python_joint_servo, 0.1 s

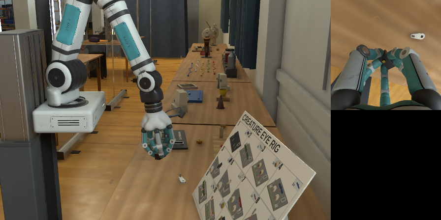R joints 19 10 143 1 18 105, 396 -116 70, 14 -4 -99, -57 -82 -4, 26, tips 0 -21 146, 15 -4 144, 15 15 146, -15 14 146, -16 -5 144. Torso joints 656. Base. Camera 401 -1312 551, 1 96 -26, 100 -1 0
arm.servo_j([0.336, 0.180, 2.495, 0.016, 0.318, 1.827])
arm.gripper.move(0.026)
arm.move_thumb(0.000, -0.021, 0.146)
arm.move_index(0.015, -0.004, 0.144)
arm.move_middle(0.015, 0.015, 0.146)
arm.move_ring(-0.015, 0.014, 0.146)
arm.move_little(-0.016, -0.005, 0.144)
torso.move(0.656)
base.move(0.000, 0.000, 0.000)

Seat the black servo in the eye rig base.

arm.servo_j([0.248, 0.165, 2.522, 0.049, 0.273, 1.585])
arm.gripper.move(0.012)
arm.move_thumb(0.000, -0.009, 0.140)
arm.move_index(0.001, -0.010, 0.137)
arm.move_middle(-0.005, 0.010, 0.137)
arm.move_ring(0.006, 0.008, 0.137)
arm.move_little(-0.004, -0.010, 0.139)
